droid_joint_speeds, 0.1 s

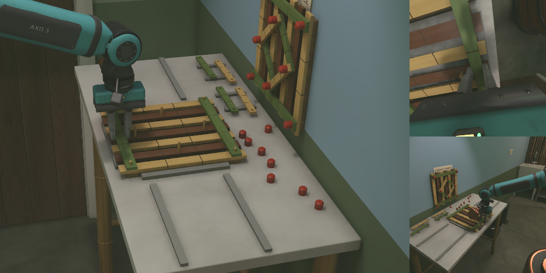R joints 5 9 105 0 66 -75, 716 -53 32, 0 0 -100, -94 33 0, 23. Camera 56 -1249 853, 52 68 -52, 81 -58 4

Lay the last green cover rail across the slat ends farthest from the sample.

[0.00, 0.00, 0.00, -0.01, 0.01, 0.00, 0.66]
